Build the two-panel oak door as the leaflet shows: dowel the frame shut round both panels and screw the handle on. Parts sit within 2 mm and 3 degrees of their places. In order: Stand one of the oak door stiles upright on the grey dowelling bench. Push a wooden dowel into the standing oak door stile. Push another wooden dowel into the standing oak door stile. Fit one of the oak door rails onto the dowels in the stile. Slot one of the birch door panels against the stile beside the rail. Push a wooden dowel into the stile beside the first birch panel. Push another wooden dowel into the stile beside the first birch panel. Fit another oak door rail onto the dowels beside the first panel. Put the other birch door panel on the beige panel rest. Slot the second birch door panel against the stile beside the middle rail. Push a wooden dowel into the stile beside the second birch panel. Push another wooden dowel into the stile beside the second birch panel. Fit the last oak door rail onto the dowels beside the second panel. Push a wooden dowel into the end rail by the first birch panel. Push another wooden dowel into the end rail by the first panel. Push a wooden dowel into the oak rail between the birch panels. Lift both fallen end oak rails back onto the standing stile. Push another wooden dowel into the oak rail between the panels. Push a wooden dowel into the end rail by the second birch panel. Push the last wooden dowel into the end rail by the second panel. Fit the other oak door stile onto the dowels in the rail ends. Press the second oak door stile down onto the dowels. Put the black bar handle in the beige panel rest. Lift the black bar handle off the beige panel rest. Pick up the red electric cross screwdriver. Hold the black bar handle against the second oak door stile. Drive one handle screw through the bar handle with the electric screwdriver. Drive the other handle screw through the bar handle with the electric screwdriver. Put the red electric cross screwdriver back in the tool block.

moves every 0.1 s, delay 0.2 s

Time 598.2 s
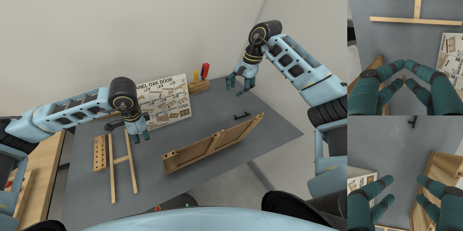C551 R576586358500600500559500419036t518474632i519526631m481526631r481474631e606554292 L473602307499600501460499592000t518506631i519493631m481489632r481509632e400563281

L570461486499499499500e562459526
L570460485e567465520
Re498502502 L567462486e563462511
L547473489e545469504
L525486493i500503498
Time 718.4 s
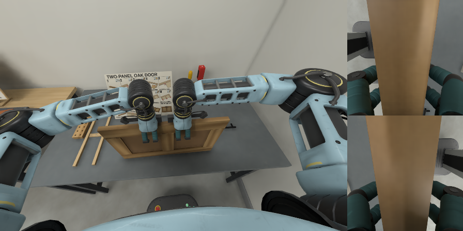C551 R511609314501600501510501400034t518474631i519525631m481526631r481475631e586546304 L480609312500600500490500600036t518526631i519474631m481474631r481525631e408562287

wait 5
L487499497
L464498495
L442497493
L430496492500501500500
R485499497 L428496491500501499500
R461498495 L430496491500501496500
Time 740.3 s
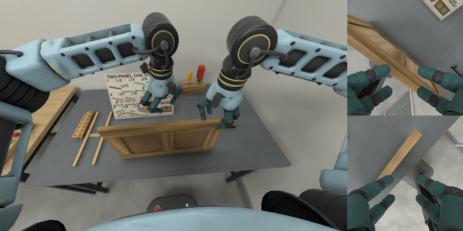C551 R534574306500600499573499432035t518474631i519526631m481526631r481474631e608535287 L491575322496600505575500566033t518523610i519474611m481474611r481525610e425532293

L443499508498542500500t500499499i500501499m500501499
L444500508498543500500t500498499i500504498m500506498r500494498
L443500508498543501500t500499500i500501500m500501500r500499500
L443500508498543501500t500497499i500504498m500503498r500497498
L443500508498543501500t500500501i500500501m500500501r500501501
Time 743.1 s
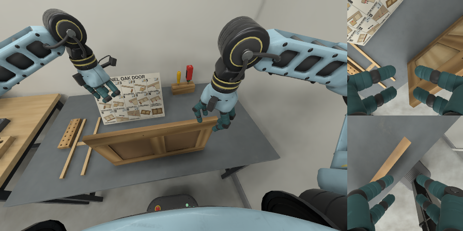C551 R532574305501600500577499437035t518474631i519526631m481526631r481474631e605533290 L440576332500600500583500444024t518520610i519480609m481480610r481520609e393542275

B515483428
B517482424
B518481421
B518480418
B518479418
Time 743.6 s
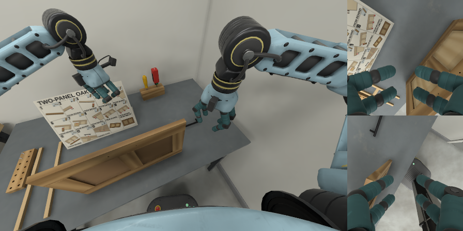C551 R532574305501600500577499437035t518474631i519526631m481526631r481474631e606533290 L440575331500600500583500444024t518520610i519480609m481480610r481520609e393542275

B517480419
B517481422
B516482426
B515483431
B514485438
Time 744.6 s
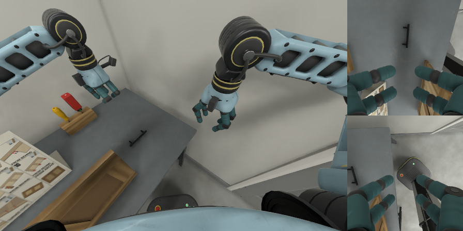C551 R532574305501600500577500437035t518474631i519526631m481526631r481474631e604533290 L440575331500600500583500444024t518520610i519480609m481480610r481520609e391542273

hold
hold
hold
hold
hold
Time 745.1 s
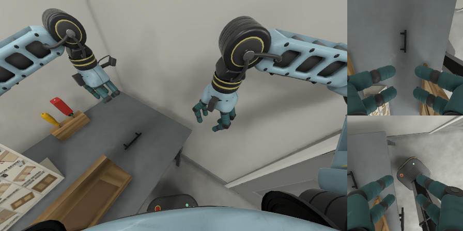C551 R532574305501600500577499437035t518474631i519526631m481526631r481474631e606533290 L440575331500600500583500444024t518520610i519480609m481480610r481520609e393542275

hold
hold
hold
L500523499
L500546499
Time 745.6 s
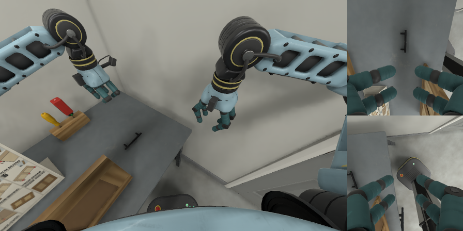C551 R532574305501600500577499437035t518474631i519526631m481526631r481474631e605533290 L440575331500600500583500444024t518520610i519480609m481480610r481520609e393542275

L500565499
L500569500
L500571499
L501571499
L501571499
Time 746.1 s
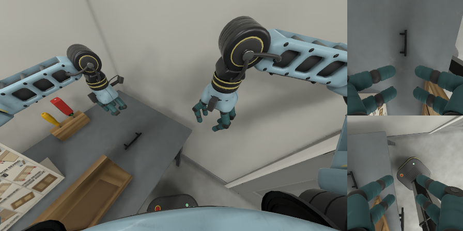C551 R532574305501600500577499437035t518474631i519526631m481526631r481474631e605533290 L440596332500600500583500444024t518520610i519480609m481480610r481520609e391549274

L501571499
L501570499e505523502
L500570499
L500569499
L500567500
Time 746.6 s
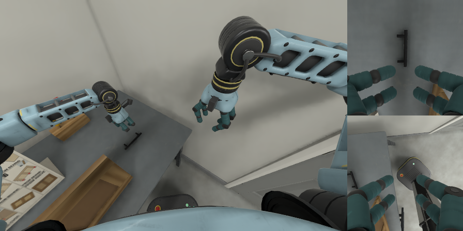C551 R532574305501600500577499437035t518474631i519526631m481526631r481474631e605533290 L440627332500600499583500444024t518520610i519480609m481480610r481520609e392560274

L500564499
L500557499
L501539499
hold
L500506499
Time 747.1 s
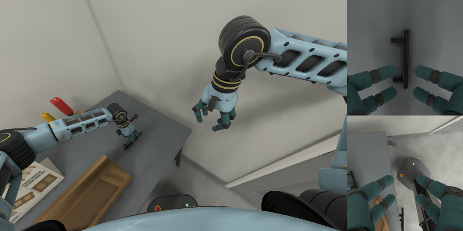C551 R532574305501600500577499437035t518474631i519526631m481526631r481474631e605533290 L440655332500600499583500444024t518520610i519480609m481480610r481520609e397572276

hold
hold
hold
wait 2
L501498500
hold
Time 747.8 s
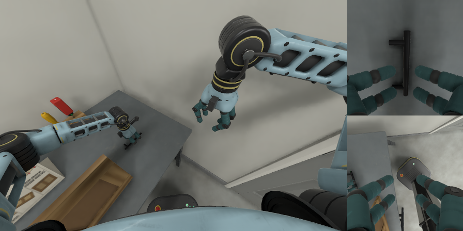C551 R532574305501600500577499437035t518474631i519526631m481526631r481474631e605533290 L440657332500600500583500444024t518520610i519480609m481480610r481520609e397572276

L502498500
hold
hold
hold
L500509498500501500500
L500518497
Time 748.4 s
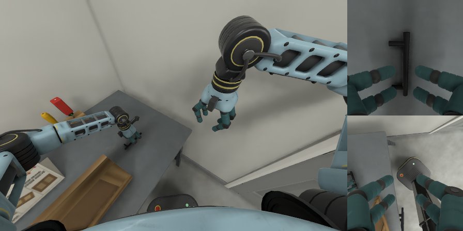C551 R532574305501600500577499437035t518474631i519526631m481526631r481474631e605533290 L441657332500600500583500444024t518520610i519480609m481480610r481520609e398572276

L500525497
L500525497
L500521498
L500516498
hold
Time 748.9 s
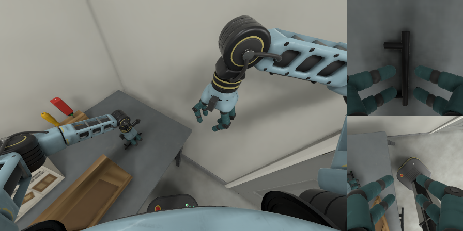C551 R532574305501600500577499437035t518474631i519526631m481526631r481474631e605533290 L441664332500600500582500443024t518520610i519480609m481480610r481520609e400575276

hold
hold
hold
Lt500495500i500505500m500505500r500495500
hold
Lt500495500i500505500m500505500r500495500
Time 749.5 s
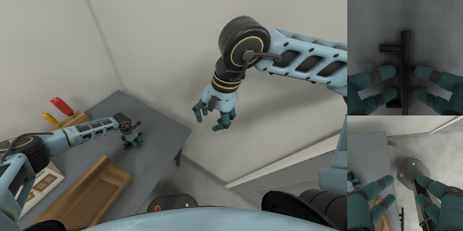C551 R532574305501600500577500437035t518474631i519526631m481526631r481474631e605533290 L441667332500600500582500443023t518520609i519480609m481480609r481520609e401577277

Lt500495500i500505500m500505500r500495500
Lt500495500i500505500m500505500r500495500
Lt500496501
Lt500501500i500500501m500500501r500500501
Lt500499499i500502498m500502498r500498498
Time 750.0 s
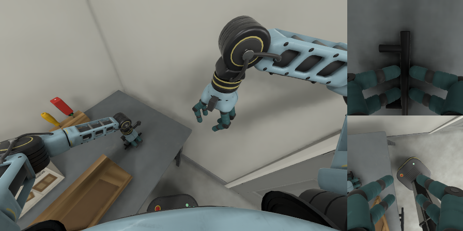C551 R532574305501600500577499437035t518474631i519526631m481526631r481474631e605533290 L441667332500600500582500443009t518512609i519487609m481487609r481513609e401577277

Lt500498498i500505497m500505497r500496497
Lt500496497i500506496m500506496r500494496
Lt500497498
Lr500495497
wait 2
L500496498
L500491498
L500487499
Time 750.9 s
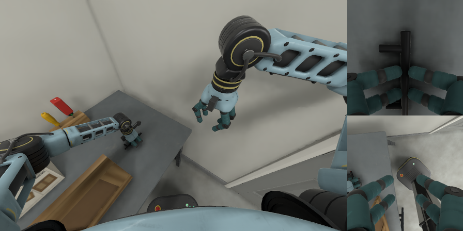C551 R532574305501600500577499437035t518474631i519526631m481526631r481474631e605533290 L441667332500600500582500443006t518511608i519488608m481488608r481511608e401577277

L500483499
L500476499
L500471499
L500477499
hold
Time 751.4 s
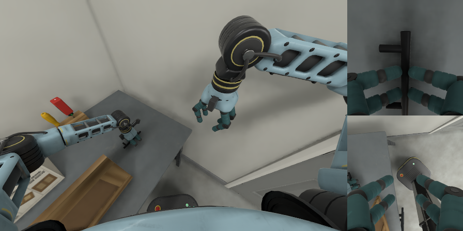C551 R532574305501600500577499437035t518474631i519526631m481526631r481474631e605533290 L441661331500600500582500443006t518511608i519488608m481488608r481511608e399575276

L500496499
hold
hold
L500483499
L500466499
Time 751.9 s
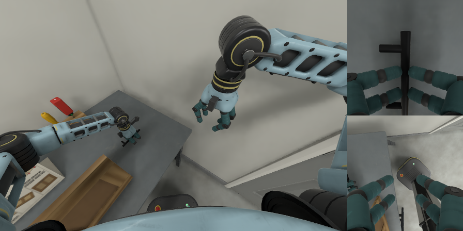C551 R532574305501600500577499437035t518474631i519526631m481526631r481474631e605533290 L441657331500600500582500443006t518511608i519488608m481488608r481511608e397572275

L500453499
L500451499
L500450499
L500450499
L501450499e495479500
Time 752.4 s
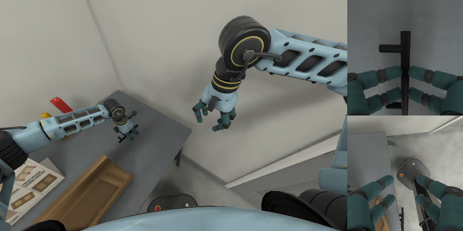C551 R532574305501600500577499437035t518474631i519526631m481526631r481474631e605533290 L441642332500600501582500443006t518511608i519488608m481488608r481511608e394567274

L501450499
L501449499
L500452499
L500466499
L500482499
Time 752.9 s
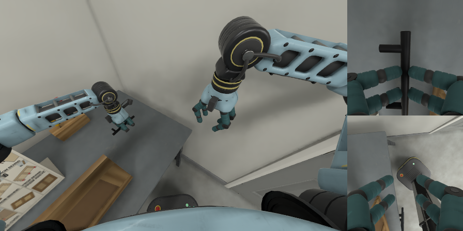C551 R532574305501600500577499437035t518474631i519526631m481526631r481474631e605533290 L441621332500600501582500443006t518511608i519488608m481488608r481511608e391559273

hold
hold
hold
B499502502
B496506508
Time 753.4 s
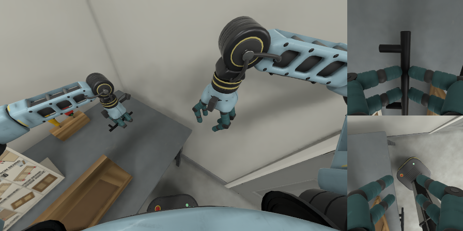C551 R532574305501600500577499437035t518474631i519526631m481526631r481474631e605533290 L441615332500600500582500443006t518511608i519488608m481488608r481511608e391556273

B491513516
B485520525
B479527533
B475533541
B471539549
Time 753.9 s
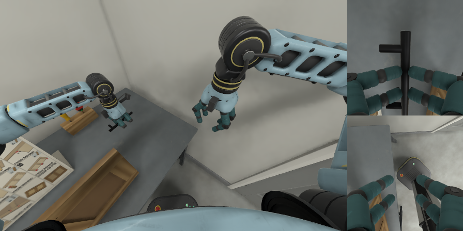C551 R532574305501600500577500437035t518474631i519526631m481526631r481474631e606533288 L440615331500600500582500443006t518511608i519488608m481488608r481511608e391556275

B467543555
B463547560
B460551565
B457553569
B456555571
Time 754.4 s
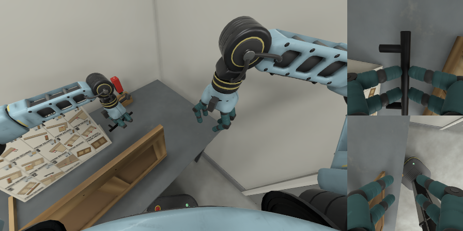C551 R532574305501600500577499437035t518474631i519526631m481526631r481474631e609533288 L441615331500600500582500443006t518511608i519488608m481488608r481511608e394556277

B455556572
B455557572
B455556572
B457554570
B459551567
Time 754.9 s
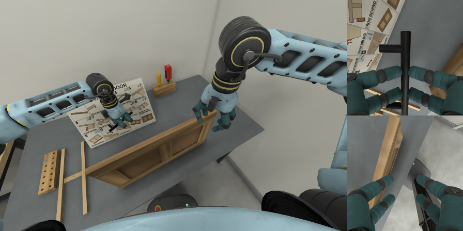C551 R532574305501600500577499437035t518474631i519526631m481526631r481474631e611533289 L441615331500600500582500443006t518511608i519488608m481488608r481511608e396556278

B461549563
B465545558
B469540551
B473535544
B477530537
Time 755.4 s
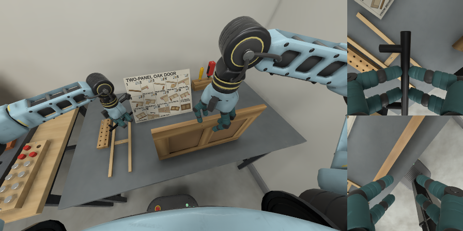C551 R533574305501600501577499437035t518474631i519526631m481526631r481474631e607533290 L441615332500600500582500443006t518511608i519488608m481488608r481511608e392556274

B483524530
B488517521
B493510512
hold
hold
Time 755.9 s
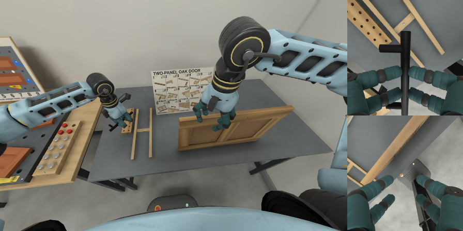C551 R533574306501600501577499437035t518474631i519526631m481526631r481474631e607534290 L441615332500600500582500443006t518511608i519488608m481488608r481511608e393556275

hold
hold
hold
L499504496500489500500
L501510495500479500500
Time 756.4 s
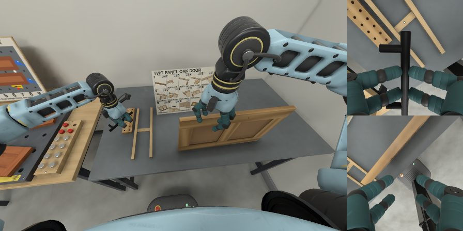C551 R532574305501600500577499437035t518474631i519526631m481526631r481474631e605533290 L441615331500600500582500443006t518511608i519488608m481488608r481511608e391556273

L502515494500471500500
L503516494501468500500
L502516493501468500500
L502516492500468500500
L502515493500468500500
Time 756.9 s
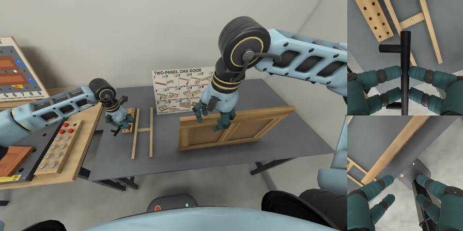C551 R532574305501600500577499437035t518474631i519526631m481526631r481474631e605533290 L441620330500600500596500473006t518511608i519488608m481488608r481511608e390558273

L502516493500468500500
L502515493501468500500
L502516493501468500500
L502515493501468499500
L502516493500468499500
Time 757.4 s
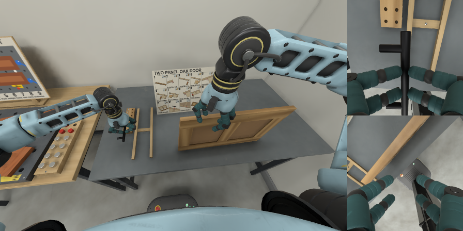C551 R532574305501600500577499437035t518474631i519526631m481526631r481474631e605533290 L442627327500600500598500520006t518511608i519488608m481488608r481511608e390562272

L501515493500468500500
L501516493500467500500
L502515493500467500500
L502516493500468500500e501504500
L502515493500468500500e502504501
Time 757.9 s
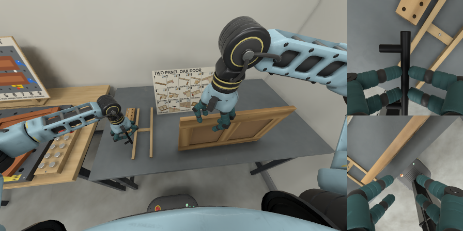C551 R532574305501600500577499437035t518474631i519526631m481526631r481474631e605533290 L443634325500600501578499563006t518511608i519488608m481488608r481511608e390565270

L502515494500468500500
L502515493500468500500
L502516493500468500500
L502516493501468500500
L502516493500468500500
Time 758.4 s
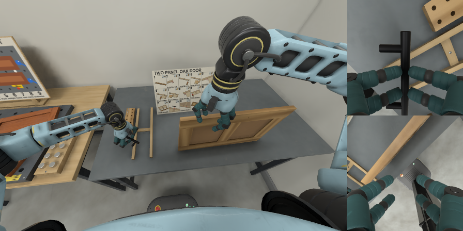C551 R532574305501600500577499437035t518474631i519526631m481526631r481474631e605533290 L443641323500600500540500592006t518511608i519488608m481488608r481511608e390568270

L502518494500471500500
L501521494500474500500
L501526496500481500500
L500528497500488501500
L500521498
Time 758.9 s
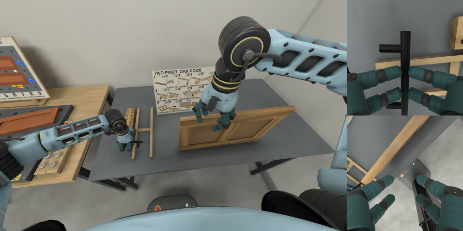C551 R532574305501600500577499437035t518474631i519526631m481526631r481474631e605533290 L444650320500600500498500600006t518511608i519488608m481488608r481511608e391572269

L501511498501498500500
hold
hold
L500499499500500500500
hold
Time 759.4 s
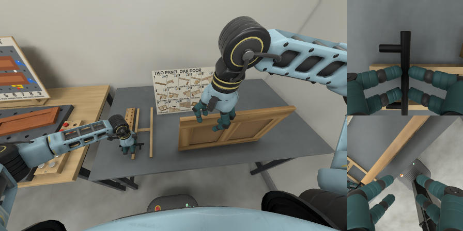C551 R532574305501600500577499437035t518474631i519526631m481526631r481474631e605533290 L444657320499600500490499600006t518511608i519488608m481488608r481511608e393575269

hold
L500506501
L500513502500499500500
L501518502
L501517502
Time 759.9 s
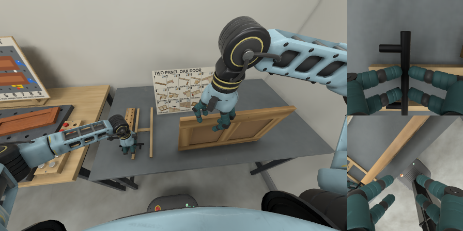C551 R532574305501600500577499437035t518474631i519526631m481526631r481474631e605533290 L444658320499600500490500600006t518511608i519488608m481488608r481511608e393576269

L501512501
L500507500
hold
hold
hold
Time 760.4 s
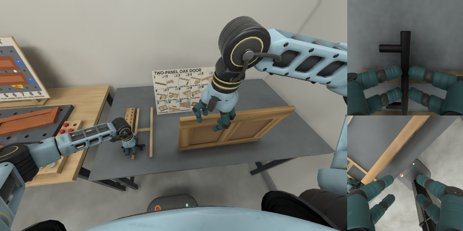C551 R532574305501600500577499437035t518474631i519526631m481526631r481474631e605533290 L444664321499600500489500599006t518511608i519488608m481488608r481511608e395578270

Lt500498499i500503498m500504497r500496497
Lt500499500i500501499m500501499r500499499
Lt500501500i500499500m500499500r500501500
Lt500503500i500497500m500497500r500503500
Lt500505500i500495500m500495500r500505500
Lt500512501i500488501m500488501r500513501
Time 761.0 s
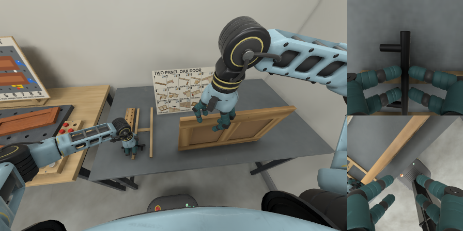C551 R532574305501600500577499437035t518474631i519526631m481526631r481474631e605533290 L444664321499600500489500599009t518513608i519487608m481487608r481513608e395578270

Lr500511501
hold
hold
Li500499500m500499500r500501500
hold
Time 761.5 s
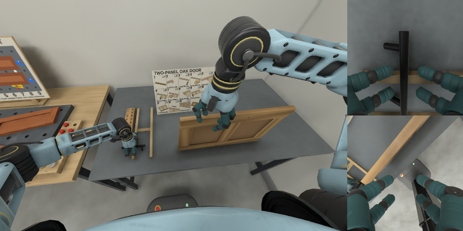C551 R532574305501600500577499437035t518474631i519526631m481526631r481474631e605533290 L444664321499600500489500599032t518524609i519476609m481476609r481525609e395578270

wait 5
L500498499
L500488499
L500477499
L500468499
L500468499
L500477499
L500488499
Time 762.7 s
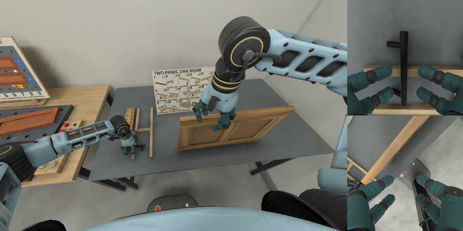C551 R532574305501600500577499437035t518474631i519526631m481526631r481474631e605533290 L444658321500600501489499599033t518525609i519475609m481475609r481525609e394576270

hold
hold
L500499499
hold
Lt500502503i500498503m500498503r500502503
Lt500511512i500489512m500489512r500510512
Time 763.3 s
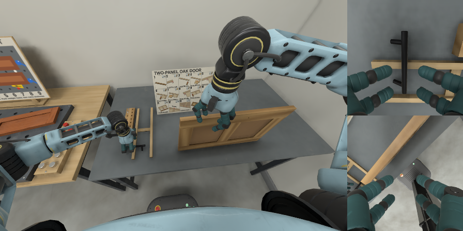C551 R532574305501600500577499437035t518474631i519526631m481526631r481474631e605533290 L444652321499600500489500599033t518525609i519475609m481475609r481525609e392574269

Lt500524519i500475520m500474520r500525520
Lt500531518i500466518m500466518r500534518
Lt500529510i500470511m500471511r500530511
Li500484504m500484504r500517504
Li500491500m500491500r500509500
hold
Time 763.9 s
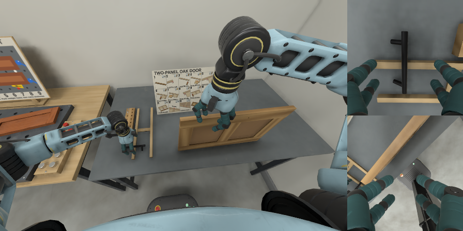C551 R532574305501600500577499437035t518474631i519526631m481526631r481474631e605533290 L444652321499600500489500599106t519562632i519440631m481440631r481560631e392574269

hold
L498500499t500489500i500512500m500512500r500488500
L495501499i500512500m500512500r500488500
L493502498t500490499i500511500m500511500r500489500
L492503498t500491499i500510499m500510499r500490499
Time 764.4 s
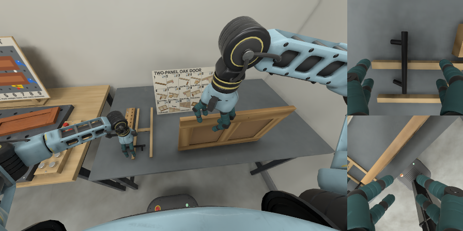C551 R532574305501600500577499437035t518474631i519526631m481526631r481474631e605533290 L444652321499600500489500599103t519559632i519440632m481440632r481560632e392574269

L492503498t500490500i500511500m500511500r500489500
L492503498t500489500i500511500m500511500r500489500
L493503498t500489500i500512500m500512500r500488500
L493503498t500489500i500511500m500512500r500488500
L493503498t500489500i500511500m500512500r500489500
